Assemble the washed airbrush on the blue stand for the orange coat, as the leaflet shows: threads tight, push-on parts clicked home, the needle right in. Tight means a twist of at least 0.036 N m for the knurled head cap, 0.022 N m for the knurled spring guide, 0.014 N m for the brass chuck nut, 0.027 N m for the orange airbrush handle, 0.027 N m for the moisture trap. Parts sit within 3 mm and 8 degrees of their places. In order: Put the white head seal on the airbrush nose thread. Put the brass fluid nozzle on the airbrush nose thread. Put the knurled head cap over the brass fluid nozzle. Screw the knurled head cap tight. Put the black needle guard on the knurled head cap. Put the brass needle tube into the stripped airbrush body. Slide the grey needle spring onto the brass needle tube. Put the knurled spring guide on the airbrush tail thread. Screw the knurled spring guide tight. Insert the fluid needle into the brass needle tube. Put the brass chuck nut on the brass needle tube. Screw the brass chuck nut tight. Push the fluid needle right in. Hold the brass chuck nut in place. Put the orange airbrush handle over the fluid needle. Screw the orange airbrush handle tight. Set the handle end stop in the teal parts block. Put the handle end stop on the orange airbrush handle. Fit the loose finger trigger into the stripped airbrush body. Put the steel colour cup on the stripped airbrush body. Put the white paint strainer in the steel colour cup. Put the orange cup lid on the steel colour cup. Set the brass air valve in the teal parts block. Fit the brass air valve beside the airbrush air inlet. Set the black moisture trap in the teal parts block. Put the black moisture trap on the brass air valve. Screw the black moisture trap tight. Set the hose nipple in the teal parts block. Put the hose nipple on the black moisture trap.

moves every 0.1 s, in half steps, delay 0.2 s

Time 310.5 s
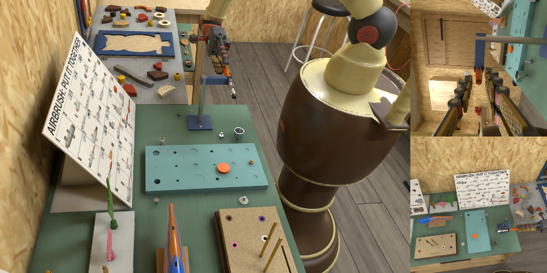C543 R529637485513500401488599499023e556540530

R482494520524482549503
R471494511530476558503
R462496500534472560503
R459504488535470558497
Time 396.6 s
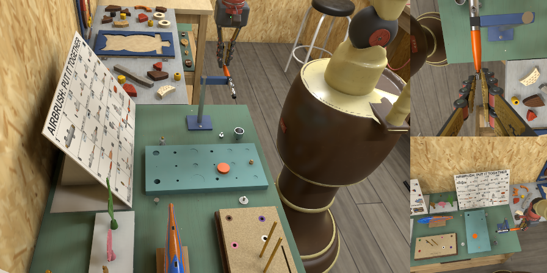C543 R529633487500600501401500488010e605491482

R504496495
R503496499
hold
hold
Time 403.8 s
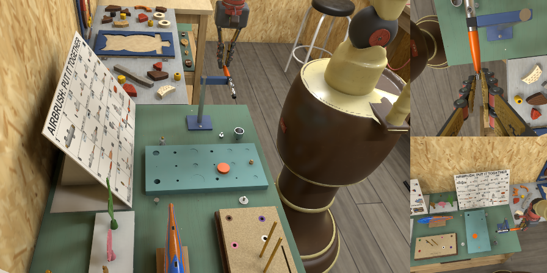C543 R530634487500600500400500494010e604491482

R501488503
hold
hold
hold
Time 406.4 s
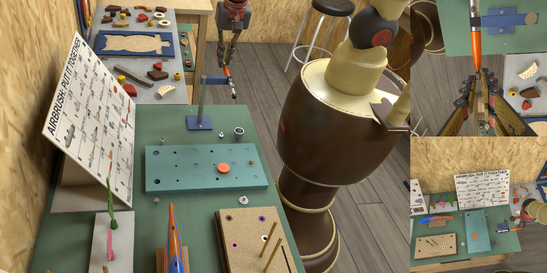C543 R529632486498599514401500487010e606491479

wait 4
R502498501
R503498499
hold
R503498499
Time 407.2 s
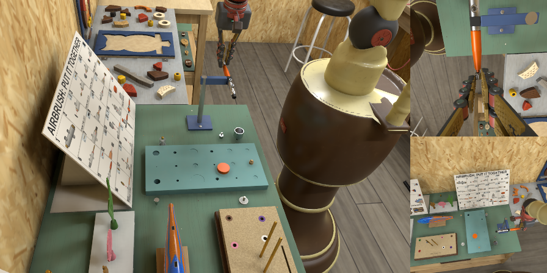C543 R529632487498599514401500487010e606491479

hold
R502498501
hold
hold
hold
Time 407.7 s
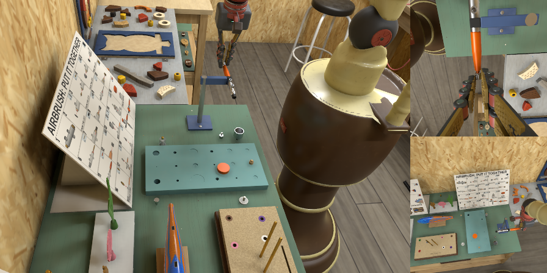C543 R529633486498599514401500487010e606491479

hold
hold
R502496501
hold
hold
hold
R502498501
hold
hold
R504498502
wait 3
R502500501
hold
hold
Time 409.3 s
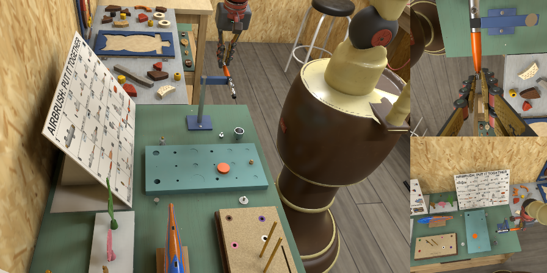C543 R529633486498599514401500487010e606491479

hold
hold
hold
R504500502
hold
R502498501
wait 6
R503498504496500498500
R503498504487500499500
R503500504481500498500
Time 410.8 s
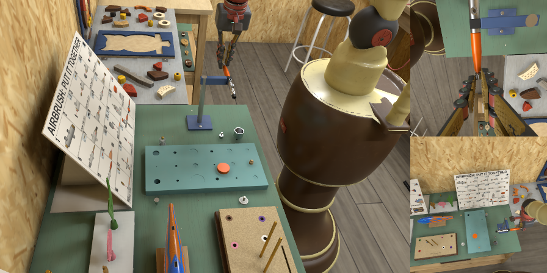C543 R529633486498599514401500487010e605491479

R503500504481500498500
R503498504486500498500
R504498502
R503498499
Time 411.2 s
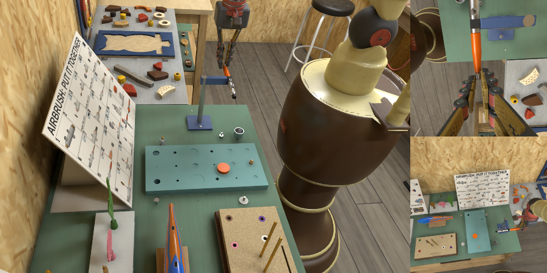C543 R529633486500600503401500487010e605491481

R504498497
R504498497
R504498495
hold
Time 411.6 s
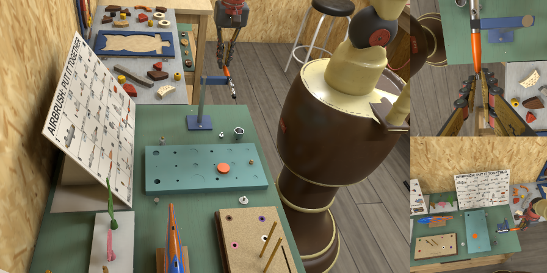C543 R529633486500600500401500487010e604491482

R504498495
hold
R504498495
R504498495
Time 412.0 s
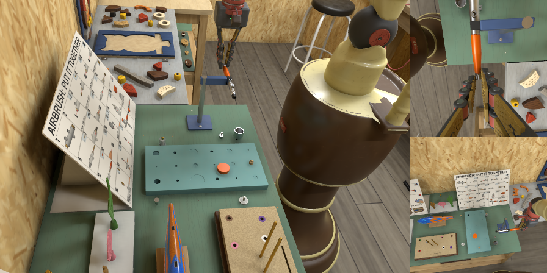C543 R529633485500600500401500487010e604491482

R503498495
R503498493
hold
R503498499500500500500
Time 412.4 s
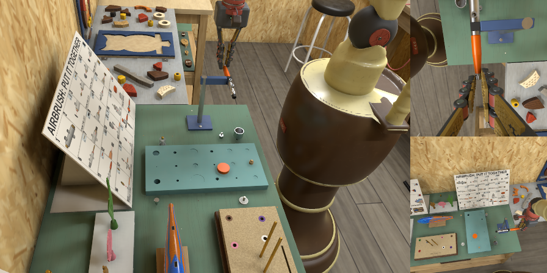C543 R529633485500600500401500487010e604491481

hold
hold
hold
hold
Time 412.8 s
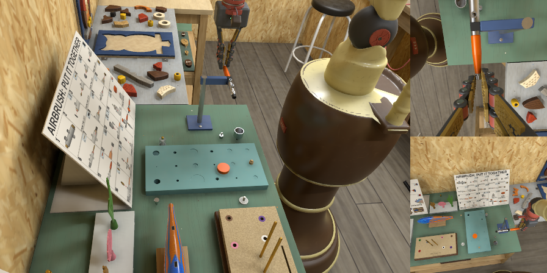C543 R530633485500600500401500488010e604491481

hold
R504498497499498502514
R504498497499498502509
hold
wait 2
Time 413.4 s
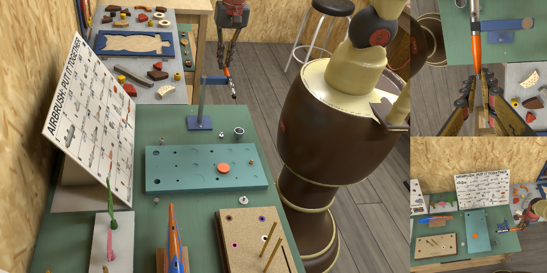C543 R530633485500600500401500487010e605491481

hold
hold
hold
R501476503
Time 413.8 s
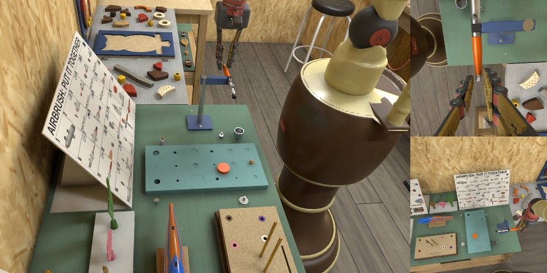C543 R530633485500600500401500487019e605491481

R499456497500498500504
R490442473499486502500
R485448442499476502500
R474462413499474502500
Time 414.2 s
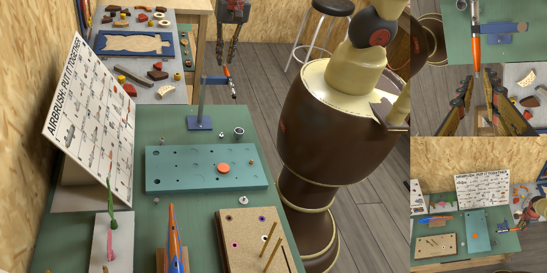C543 R529628484499600500401500486019e608490481

R468482394499480502500
R466500389498486499500
R464510388498490499500
R463518390498492499500
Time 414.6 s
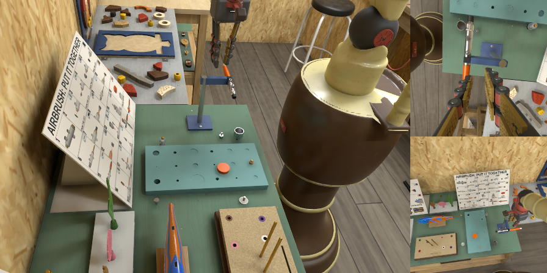C543 R524622466498600500405498470023e609489478

R464524393497494501500
R463530395497496501500
R461534398497496501500
R460538397496496500500
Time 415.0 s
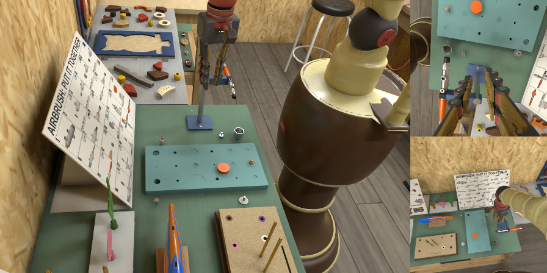C543 R516626444499600501406499465023e598493470

R459542399496496500500
R458544401
R457546403497498501500
R457548403497496501500
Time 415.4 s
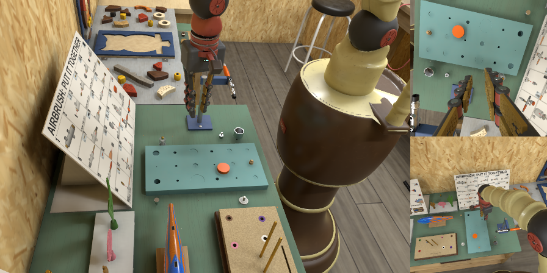C543 R508634422500600500407500462023e585500459

R458550405
R458554405499498502500
R457556407499498502500
R457558412497498501500
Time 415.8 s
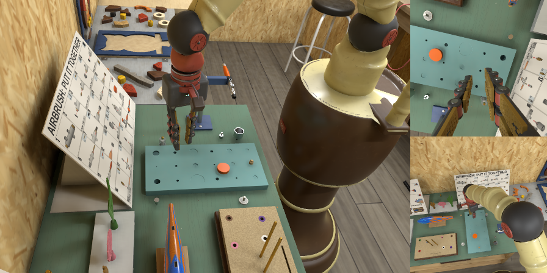C543 R499644402500600500408500460023e574510446

R461558418497498501500
R466556431497498501500
R473552445499496502500
R482546467
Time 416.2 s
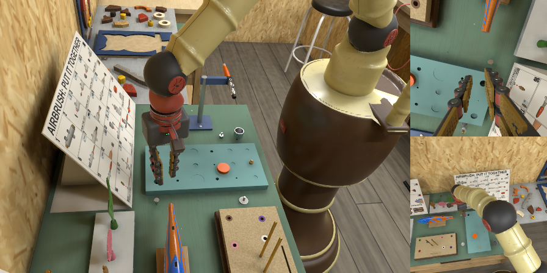C543 R491656384501600501409501459023e563525434

R493540486
R500524500
R501508503
hold
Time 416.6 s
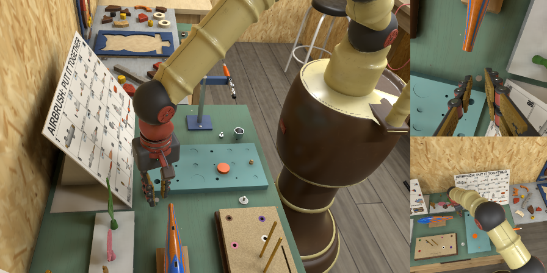C543 R487666378501600501410501457023e558535427

hold
hold
R501508507
R499516513
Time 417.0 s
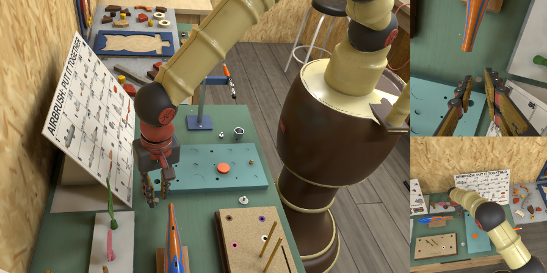C543 R487666378500600500410500457023e558536427

R499522511
R500516504
R504510502
R504502502
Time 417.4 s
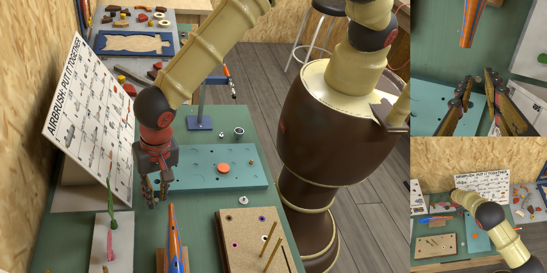C543 R487670379500600500410500457023e557537427

R501498503
R501496503
R501496503499500502484
hold
hold
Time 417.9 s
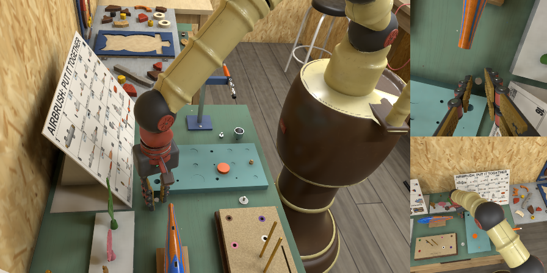C543 R487672379500600500410500457023e556538427

hold
hold
hold
hold
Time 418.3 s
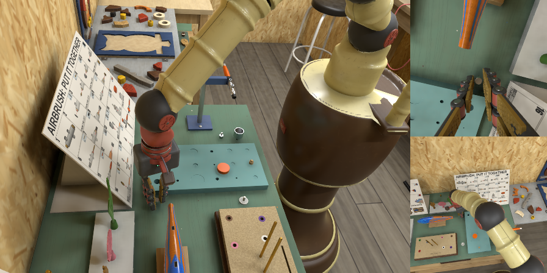C543 R487672379499600500410500457013e557538427

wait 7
R503496504
hold
hold
hold
R501478503
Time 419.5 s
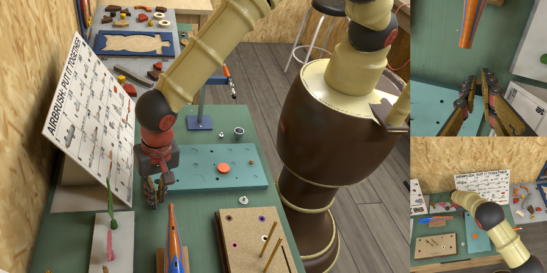C543 R487672379499600500410500457010e557538427

R505458504
R513440519500506500500
R528438540500510500500
R542440562500512500500
R550444578500514500500
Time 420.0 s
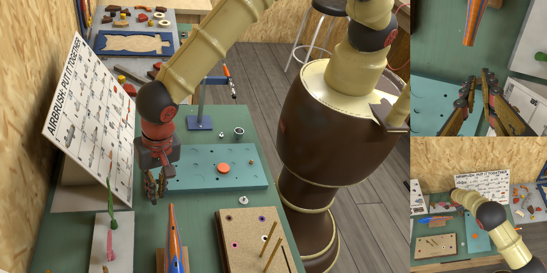C543 R488665380499600500409499458010e559533429

R554450587501514498500
R553450589503512499500
R553452589504510497500
R552452588502510496500
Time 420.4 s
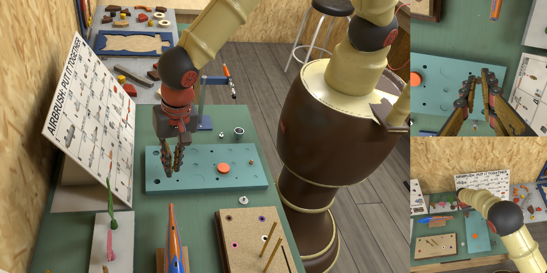C543 R496655394498600499406498467010e568519439

R551450590502510496500
R551448590501510498500
R551446590501508498500
R550446587502508496500
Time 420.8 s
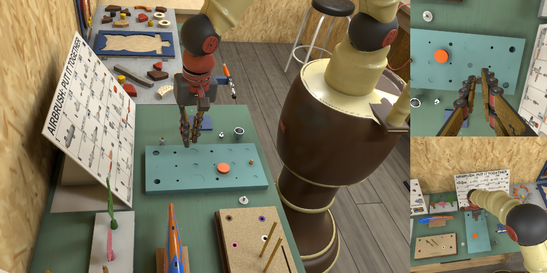C543 R507645412499600500403499474010e578507450

R549446589504508497500
R547446588504508497500
R549446589501508498500
R550446587501508498500
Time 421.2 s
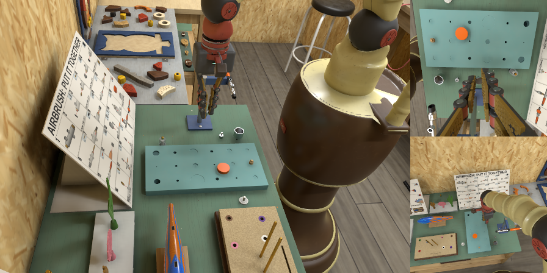C543 R516635430500600500402500480010e590498462

R549450585501508498500
R546454581503508499500
R541464572503508499500
R535478563503506499500
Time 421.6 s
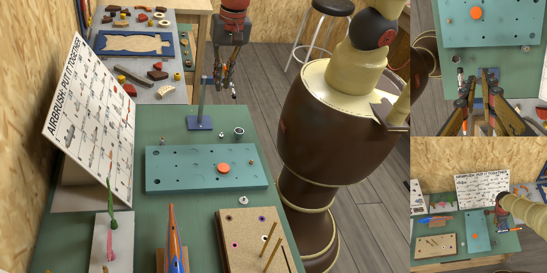C543 R525626445500600499401500485010e605491472

R524502542501504498500
R512520521
R504520506
hold
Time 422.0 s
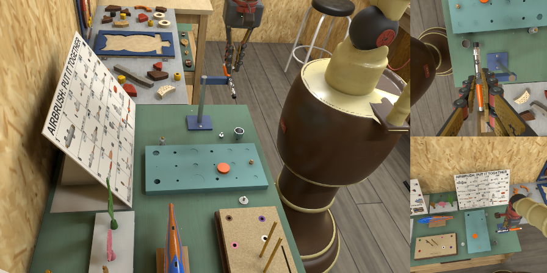C543 R533621459500600499401500490010e615488477

hold
R505496504499502502500
hold
hold
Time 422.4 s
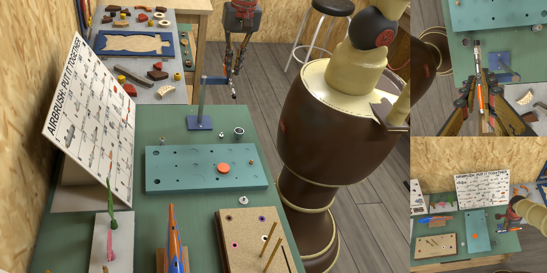C543 R533624459501600500401501490010e613489476

R500498500
R498502499
R499504502
R501504503
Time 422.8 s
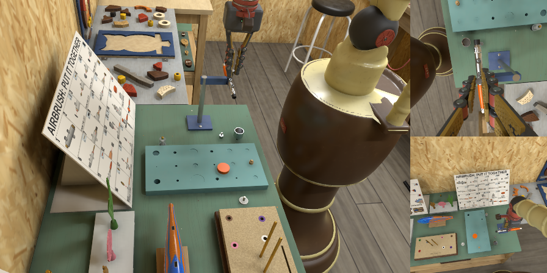C543 R533624460500600500400500491010e613489476

R503502504
R504502502
R504502502
R501504503
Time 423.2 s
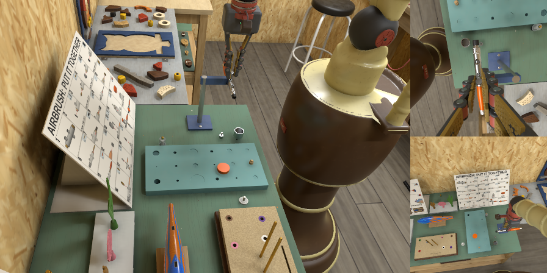C543 R533625460500600500400500491010e612489476

R501504503
R501504503
R501506503
R501508503
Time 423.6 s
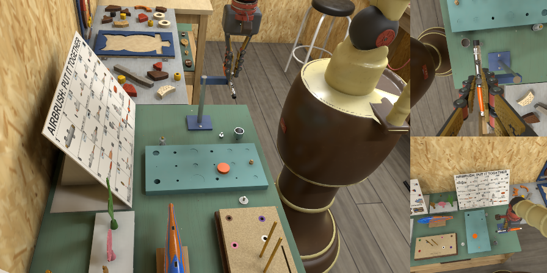C543 R533626460500600500400500491010e612489476

R501510503
R503496504
hold
hold
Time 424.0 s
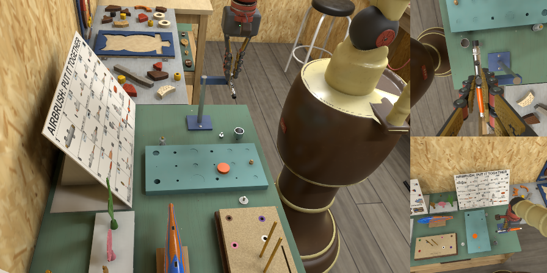C543 R533627459500600500400500491010e611490476

hold
hold
hold
R503496504
